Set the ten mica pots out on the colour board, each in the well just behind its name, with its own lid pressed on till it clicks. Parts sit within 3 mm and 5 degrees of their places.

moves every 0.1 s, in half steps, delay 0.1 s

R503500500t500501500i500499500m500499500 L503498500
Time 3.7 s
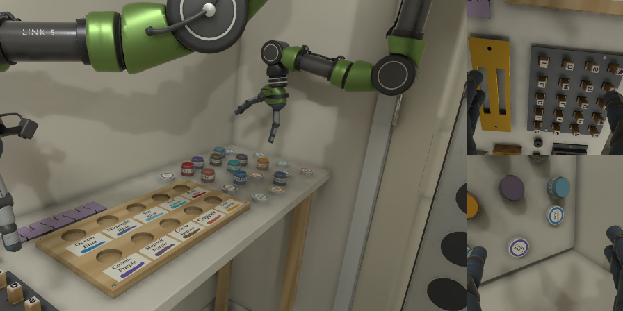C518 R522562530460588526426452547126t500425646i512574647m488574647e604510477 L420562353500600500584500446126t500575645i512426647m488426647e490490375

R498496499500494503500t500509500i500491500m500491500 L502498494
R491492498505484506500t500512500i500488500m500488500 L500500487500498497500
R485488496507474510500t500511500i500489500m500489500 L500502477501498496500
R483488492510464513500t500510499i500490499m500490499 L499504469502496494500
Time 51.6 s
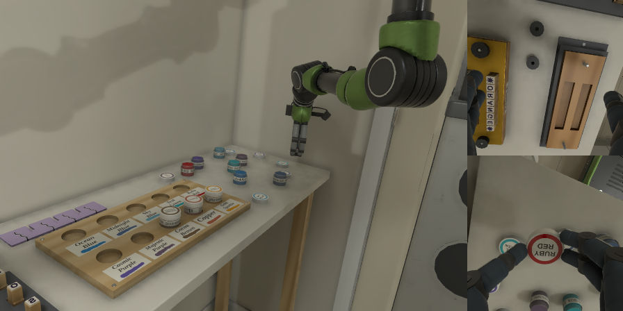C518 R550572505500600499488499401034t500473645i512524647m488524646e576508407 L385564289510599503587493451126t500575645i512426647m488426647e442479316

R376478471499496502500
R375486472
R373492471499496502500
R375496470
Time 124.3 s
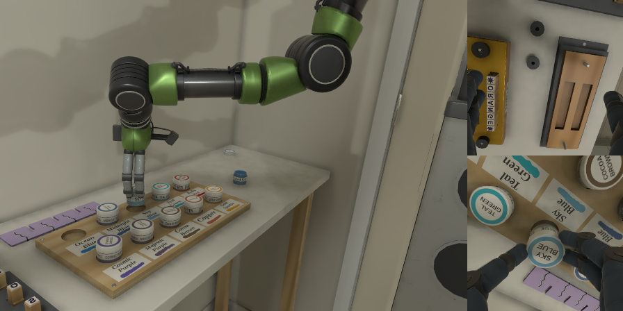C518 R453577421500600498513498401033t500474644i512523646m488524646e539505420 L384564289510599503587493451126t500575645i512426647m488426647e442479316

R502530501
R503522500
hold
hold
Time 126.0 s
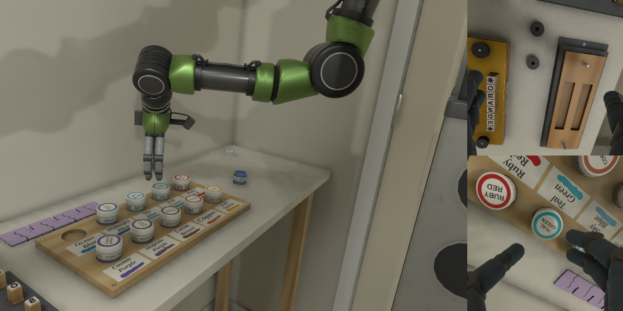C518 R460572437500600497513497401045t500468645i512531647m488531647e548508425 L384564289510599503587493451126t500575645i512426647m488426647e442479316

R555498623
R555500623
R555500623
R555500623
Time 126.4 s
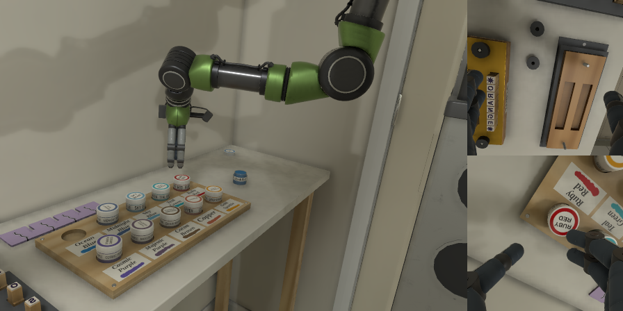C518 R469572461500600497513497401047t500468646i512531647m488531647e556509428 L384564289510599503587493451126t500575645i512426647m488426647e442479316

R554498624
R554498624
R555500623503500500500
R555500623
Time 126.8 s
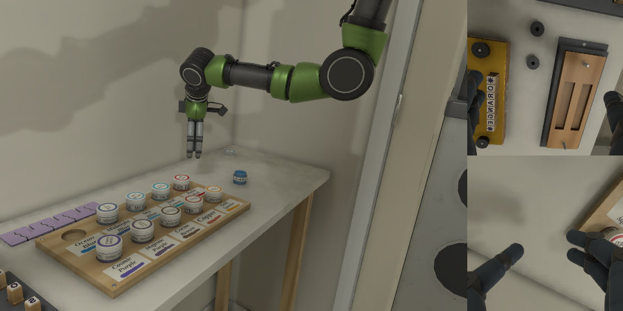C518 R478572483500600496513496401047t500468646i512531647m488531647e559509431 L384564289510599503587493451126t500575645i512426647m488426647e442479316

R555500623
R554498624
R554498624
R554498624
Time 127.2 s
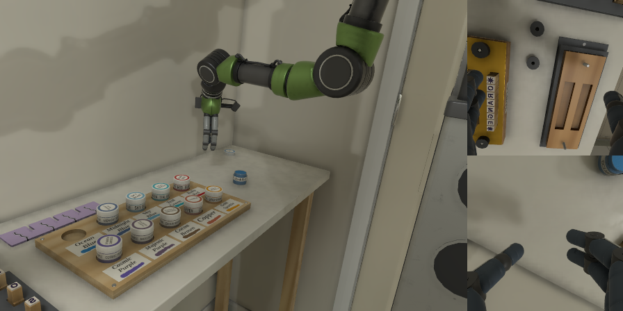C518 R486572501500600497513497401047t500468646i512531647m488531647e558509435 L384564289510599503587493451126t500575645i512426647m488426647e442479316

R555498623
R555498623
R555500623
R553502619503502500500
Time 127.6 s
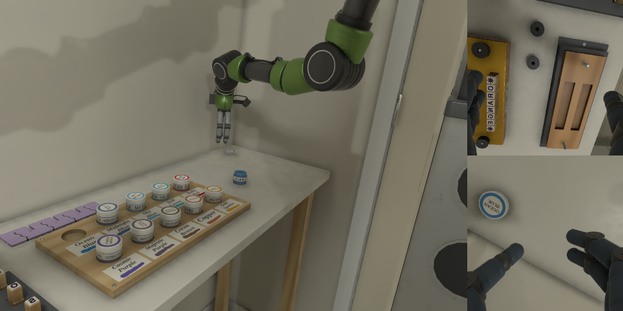C518 R495572525500600497513497401047t500468646i512531647m488531647e555507443 L384564289510599503587493451126t500575645i512426647m488426647e442479316

R544510597
R532518567
R519518535
hold
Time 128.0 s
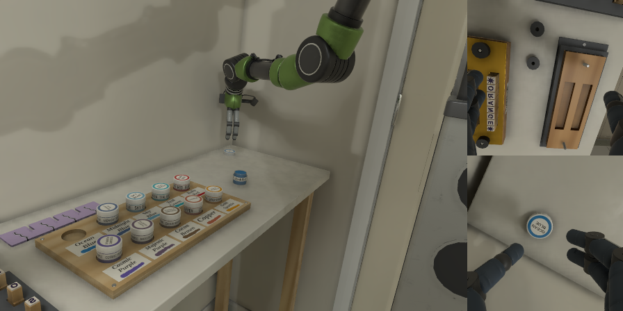C518 R502574541500600498512498401047t500468646i512531647m488531647e552504453 L384564289510599503587493451126t500575645i512426647m488426647e442479316

hold
hold
hold
hold
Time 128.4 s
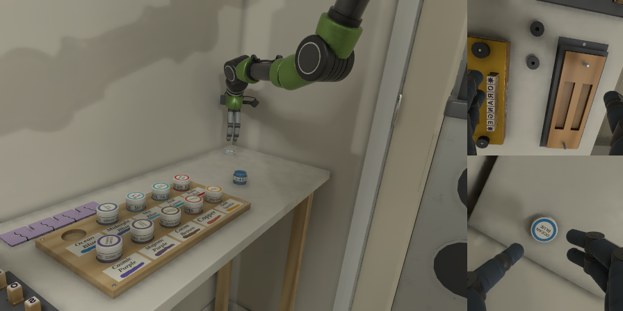C518 R503575542500600498512498401047t500468646i512531647m488531647e551504454 L384564289510599503587493451126t500575645i512426647m488426647e442479316

R502530501500498500500
R502558501
R503574500
R503568500
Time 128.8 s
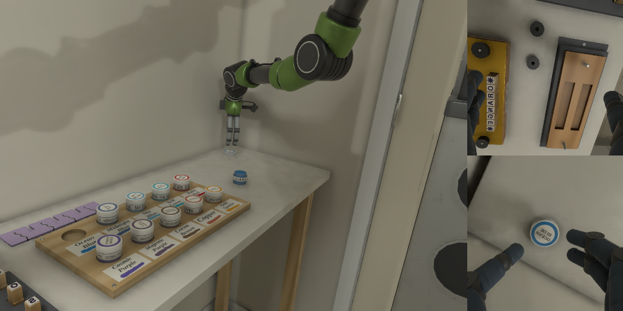C518 R502579542500600498513498401047t500468646i512531647m488531647e551503455 L384564289510599503587493451126t500575645i512426647m488426647e442479316

R503550500
R503530500
hold
R503504500
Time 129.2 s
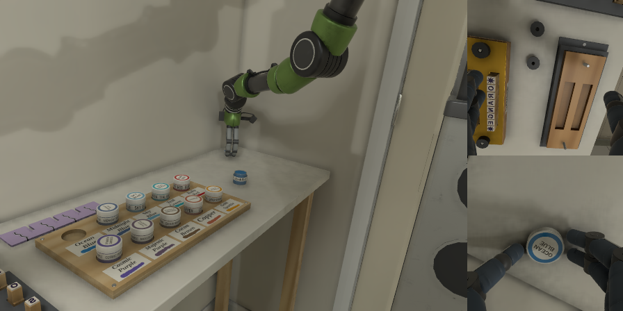C518 R502589542501600498513498401047t500468646i512531647m488531647e549502458 L384564289510599503587493451126t500575645i512426647m488426647e442479316

hold
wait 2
R503504500t500504500i500496500m500496500
Rt500505500i500495500m500495500
Ri500495500m500495500
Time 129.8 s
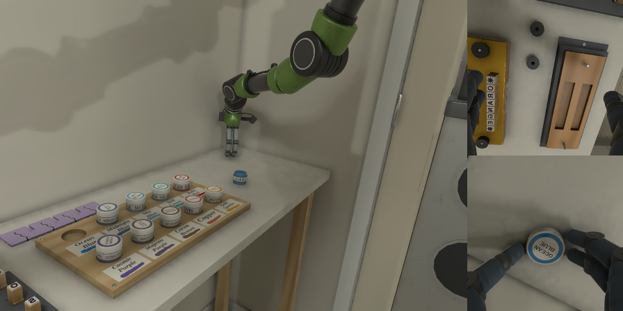C518 R502589542500600499513499401046t500468645i512531647m488531647e549502458 L384564289510599503587493451126t500575645i512426647m488426647e442479316

R502502497t500505500i500495500m500495500
Rt500505500i500495500m500495500
R502498497t500502500i500495500m500495500
R502492497i500499500m500499500
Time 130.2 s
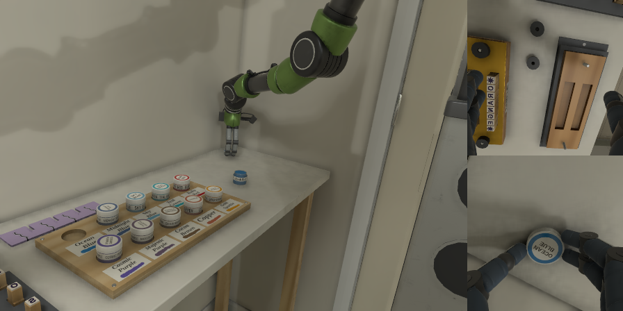C518 R502589542500600499513499401037t500472646i512525647m488525647e549502458 L384564289510599503587493451126t500575645i512426647m488426647e442479316

R504480495t500507498i500496499m500496499
R504452488t500511497i500494498m500494498
R507426475t500512496i500492497m500492497
R509414446i500491497m500491497
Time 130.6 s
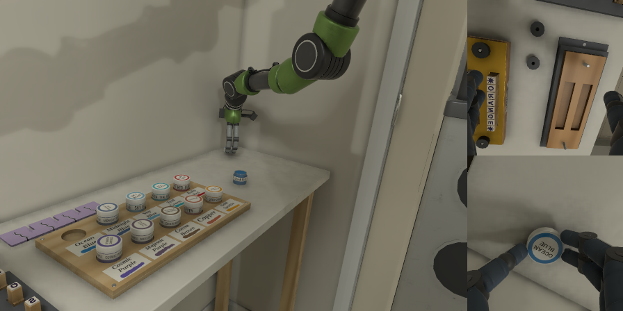C518 R503585541500600498513498401035t500473645i512525647m488524647e550503456 L384564289510599503587493451126t500575645i512426647m488426647e442479316

R513416414t500511497
R515432388t500510498
R519448373
R518468365
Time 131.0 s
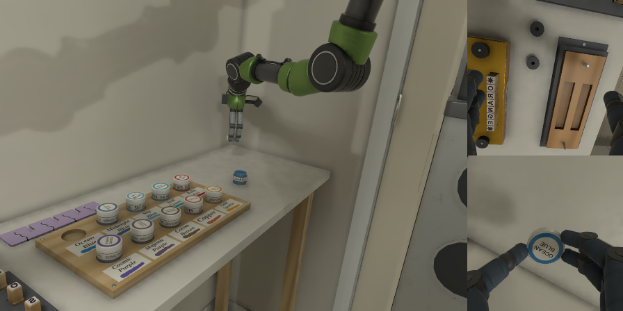C518 R504572529500600499513499401034t500473645i512525646m488524646e557508443 L384564289510599503587493451126t500575645i512426647m488426647e442479316

R519480361
R519490361
R520494362
R520498362
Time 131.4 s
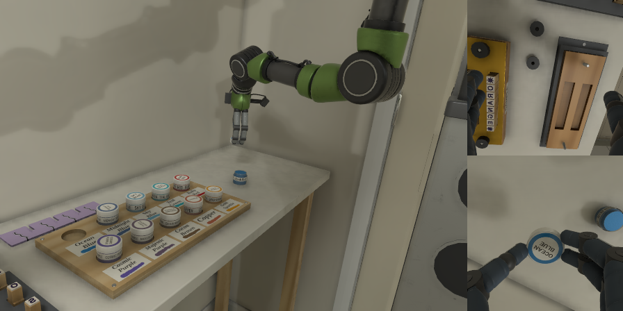C518 R507567503500600499513499401034t500473645i512525646m488524646e569510427 L384564289510599503587493451126t500575645i512426647m488426647e442479316

R519502366
R517512392
R512522426
R506520462
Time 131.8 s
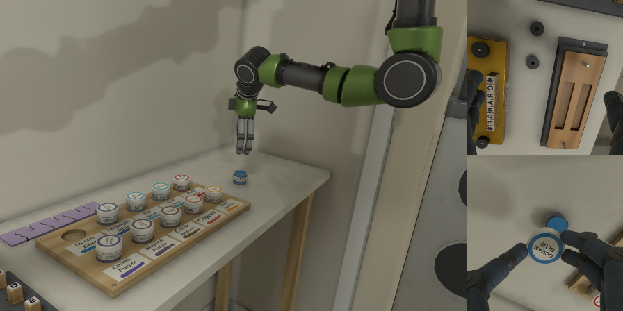C518 R510568483500600499513499401034t500473645i512525646m488524646e583509417 L384564289510599503587493451126t500575645i512426647m488426647e442479316

R504512485
hold
hold
hold
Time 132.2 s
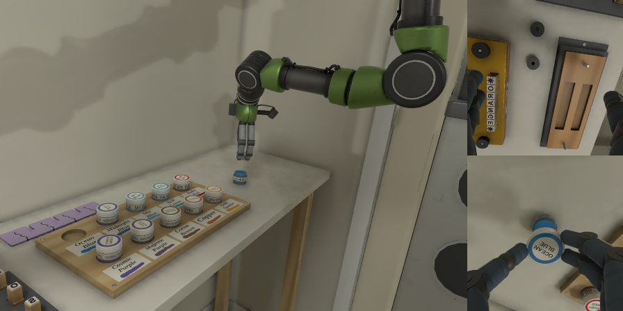C518 R511570478500600498513498401034t500473645i512525646m488524646e586508416 L384564289510599503587493451126t500575645i512426647m488426647e442479316

R503524500
R503548500
R503562500
R502556501500500500500
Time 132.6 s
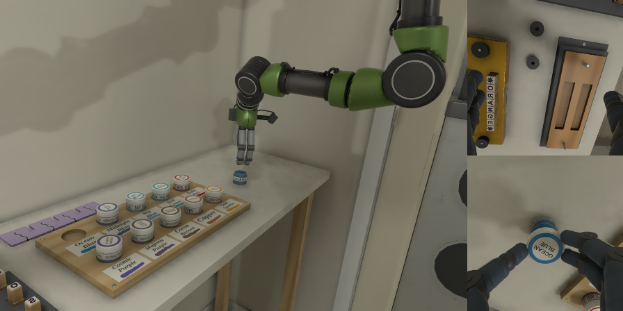C518 R511574478501600498513498401034t500473645i512525646m488524646e586508416 L384564289510599503587493451126t500575645i512426647m488426647e442479316

R502544501
R503532500
R503518500
hold
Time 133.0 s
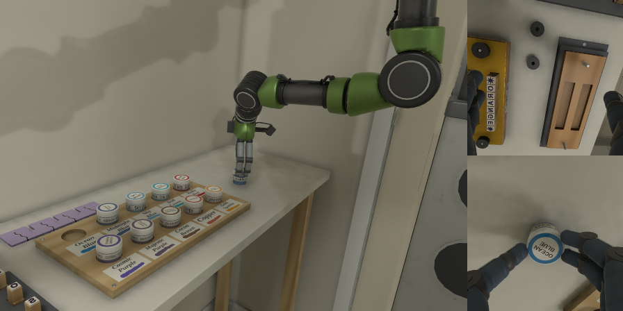C518 R511582478501600498513498401034t500473645i512525646m488524646e584509417 L384564289510599503587493451126t500575645i512426647m488426647e442479316

hold
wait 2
R504506501t500521493i500483495m500484495
R504508501t500534484i500472490m500473490
R504514501t500540477i500466485m500467485
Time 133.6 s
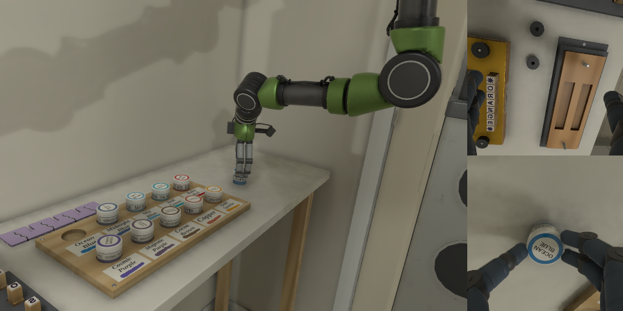C518 R511583478501600498513498401034t500474645i512524646m488524646e584509417 L384564289510599503587493451126t500575645i512426647m488426647e442479316

R503518500t500539478
R504522498t500538479
R504524498t500537480i500465485m500466485
Rt500538480i500466486m500467486
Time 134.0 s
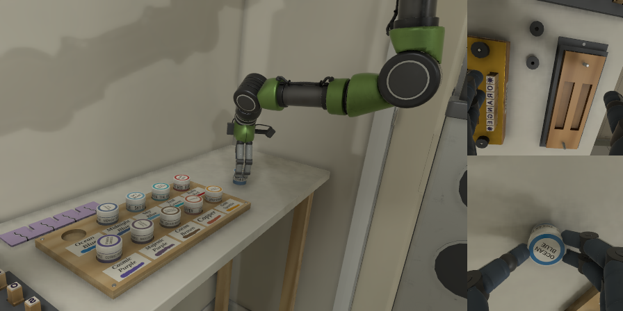C518 R510584478501600499513499401032t500476643i512525646m488524646e584509417 L385564289510599503587493451126t500575645i512426647m488426647e442479316

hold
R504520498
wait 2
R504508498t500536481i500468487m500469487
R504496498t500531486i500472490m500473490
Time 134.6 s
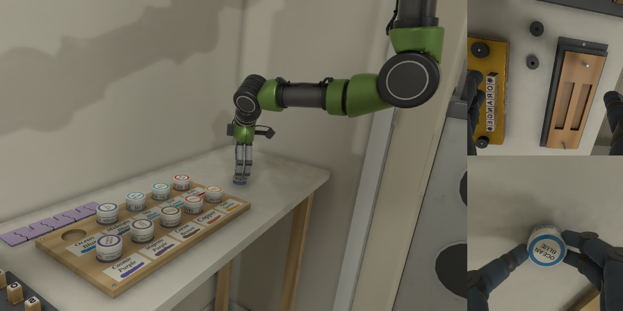C518 R510584478500600498513498401031t500476643i512525646m488524646e583509417 L385564289510599503587493451126t500575645i512426647m488426647e442479316

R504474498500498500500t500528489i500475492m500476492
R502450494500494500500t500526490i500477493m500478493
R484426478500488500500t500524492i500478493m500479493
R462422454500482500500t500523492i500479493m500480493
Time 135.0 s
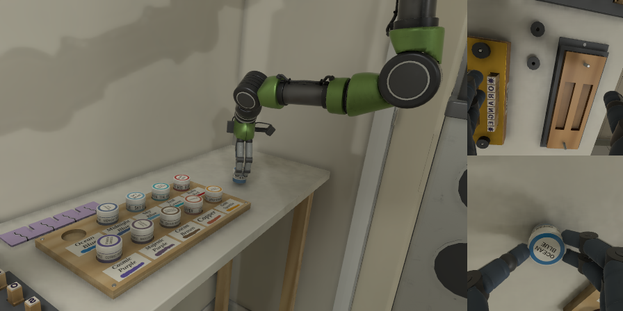C518 R510581478501600498514498401032t500476643i512525647m488524646e585509417 L384564289510599503587493451126t500575645i512426647m488426647e442479316

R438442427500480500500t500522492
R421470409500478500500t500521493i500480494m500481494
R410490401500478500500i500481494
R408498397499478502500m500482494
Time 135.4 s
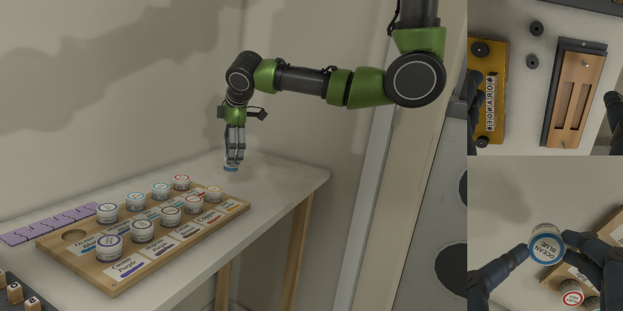C518 R501570467501600499525499403033t500475644i512525647m488524646e585509420 L385564289510599503587493451126t500575645i512426647m488426647e442479316

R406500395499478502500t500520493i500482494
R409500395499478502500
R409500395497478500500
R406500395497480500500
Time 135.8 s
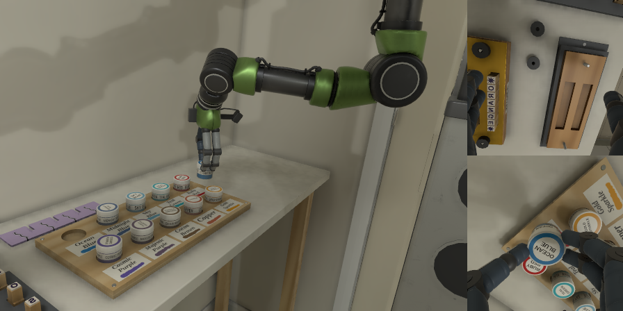C518 R487570452501600500536499407033t500475644i512525647m488524646e577510425 L384564289510599503587493451126t500575645i512426647m488426647e442479316

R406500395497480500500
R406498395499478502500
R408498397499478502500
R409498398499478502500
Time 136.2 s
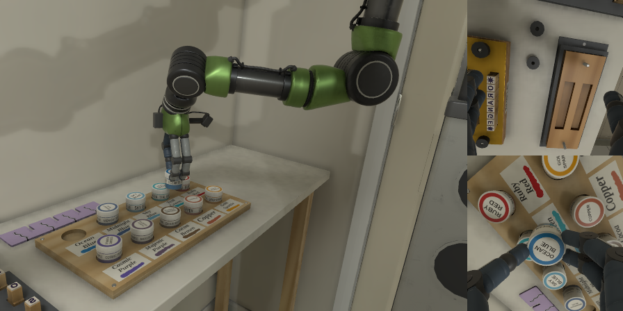C518 R469570431502600499549499413033t500475644i512525647m488524646e563510425 L384564289510599503587493451126t500575645i512426647m488426647e442479316

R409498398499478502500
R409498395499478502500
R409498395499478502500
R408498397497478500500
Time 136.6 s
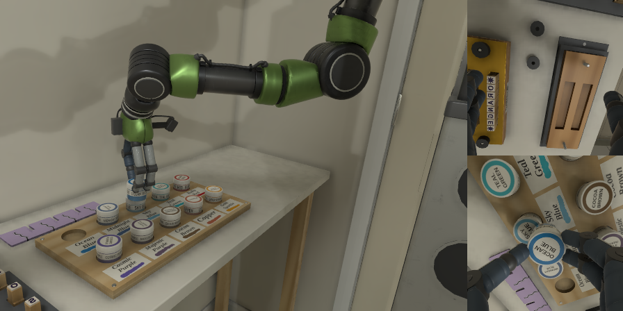C518 R455571416501600500559499419033t500475644i512525647m488524646e547507420 L384564289510599503587493451126t500575645i512426647m488426647e442479316

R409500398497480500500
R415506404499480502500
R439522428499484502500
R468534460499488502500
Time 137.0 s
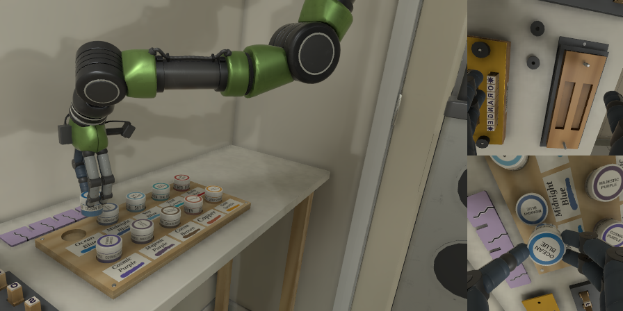C518 R439571397502600499568498427033t500475644i512525647m488524646e529499411 L384564289510599503587493451126t500575645i512426647m488426647e443479316

R493530487
R501516498499496502500
hold
hold
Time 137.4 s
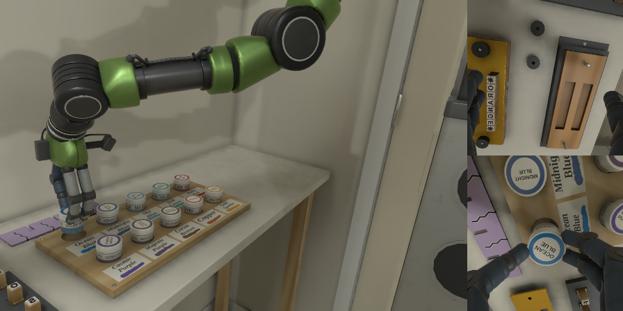C518 R432576390502600499573498432033t500475644i512525647m488524646e523496408 L384564289510599503587493451126t500575645i512426647m488426647e443479316

hold
R502510501503500500500
R502520501505500496500
R502528501
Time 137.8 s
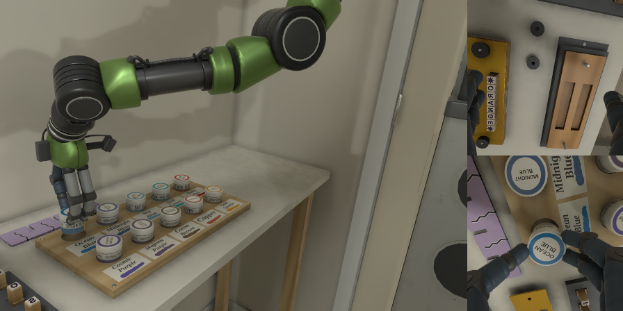C518 R432577390501600499574498432033t500475644i512525647m488524646e522495408 L384564289510599503587493451126t500575645i512426647m488426647e443479316

R503528502
R504520501
R504510501
hold
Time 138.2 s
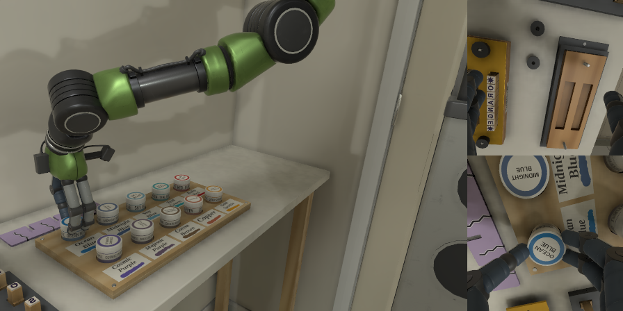C518 R432582390503600501574499432033t500475644i512525647m488524646e519493406 L384564289510599503587493451126t500575645i512426647m488426647e443479316

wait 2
Rt500515495i500487496m500487496
R503498502t500505499i500495499m500496499
Rt500499500i500501500m500501500
R503492502t500498500i500502500m500502500
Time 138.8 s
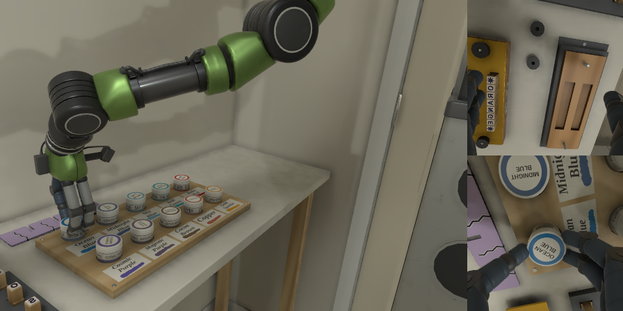C518 R432582390503600501574499432033t500475644i512525647m488524646e519493406 L384564289510599503587493451126t500575645i512426647m488426647e442479316

R503474500t500497500i500503500m500503500
R503448500t500496500i500504500m500504500
R507416498t500487501i500513500m500513500
R514394495t500479501i500519500m500520500
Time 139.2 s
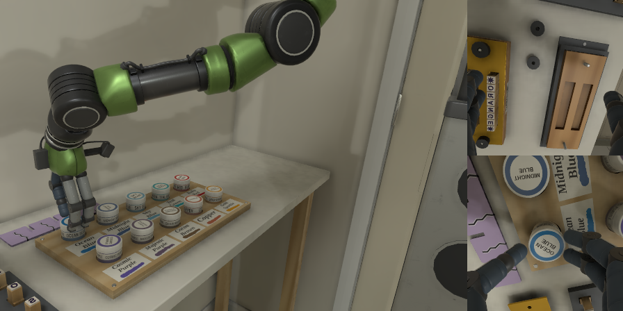C518 R432578390503600501574499432040t500471644i512529647m488528646e520494407 L384564289510599503587493451126t500575645i512426647m488426647e443479316

R521382489t500481501i500519500m500520500
R533384480
R554400466t500494500
R568422457
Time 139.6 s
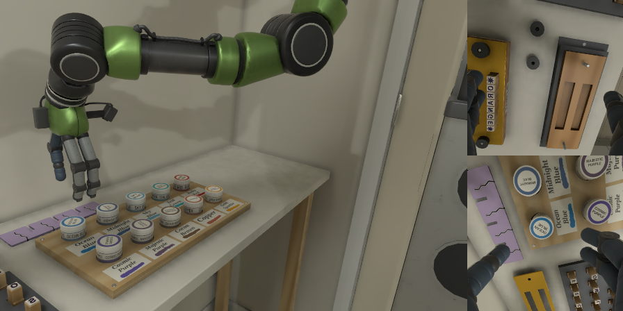C518 R435560389502600501574499432080t500451646i512548647m488548647e527498408 L384564289510599503587493451126t500575645i512426647m488426647e443479316

R568456457
R554486469
R533500483
hold
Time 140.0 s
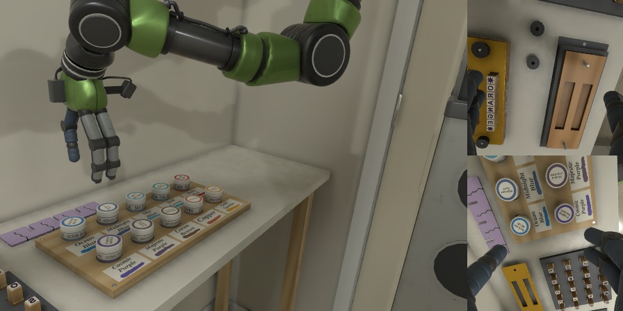C518 R445550382502600501574499432085t500448646i512550647m488550647e534501408 L384564289510599503587493451126t500575645i512426647m488426647e443479316

hold
hold
hold
hold
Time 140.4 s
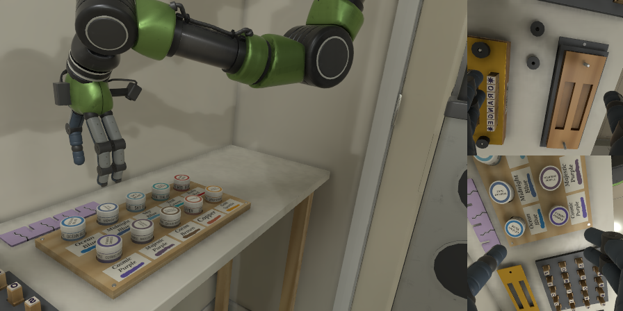C518 R447550381503600501574499432085t500448646i512550647m488550647e535502408 L384564289510599503587493451126t500575645i512426647m488426647e442479316

hold
hold
hold
hold
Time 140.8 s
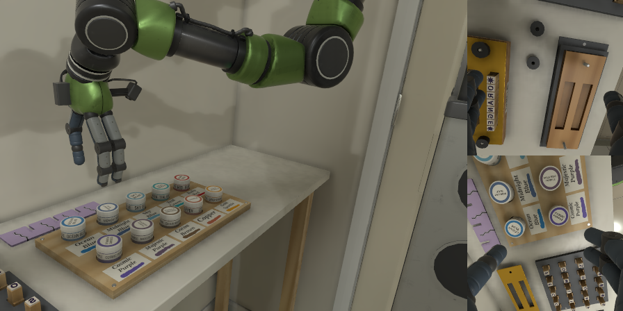C518 R447550381503600501574499432085t500448646i512550647m488550647e535502408 L384564289510599503587493451126t500575645i512426647m488426647e443479316

hold
hold
hold
hold
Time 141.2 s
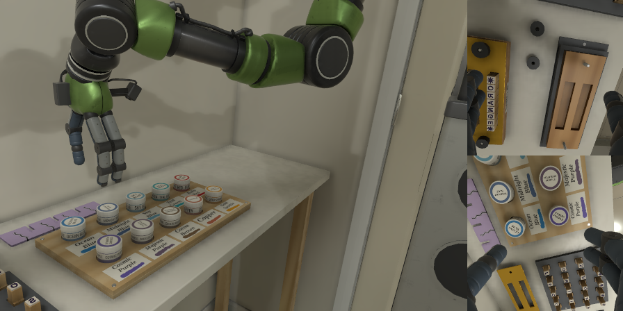C518 R447550381503600501574499432085t500448646i512550647m488550647e535502408 L384564289510599503587493451126t500575645i512426647m488426647e443479316

done
